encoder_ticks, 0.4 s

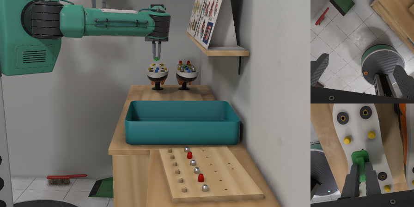R joints 87 11 -81 71 -96 97 6, 674 2 198, -1 -1 -100, 81 -59 0, 11. L joints 143 53 -125 94 120 -98 34, 552 375 436, 0 0 -100, 0 -100 0, 110. Torso joints 607. Base. Camera -349 -1546 431, 53 81 -24, 84 -55 0
3033,2172,1129,2855,958,3154,2114,11,3675,2648,627,3114,3411,930,2430,110,607,0,0,2048

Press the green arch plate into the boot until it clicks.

3023,2174,1123,2851,952,3140,2082,1,3675,2649,627,3114,3412,930,2429,110,607,0,0,2048
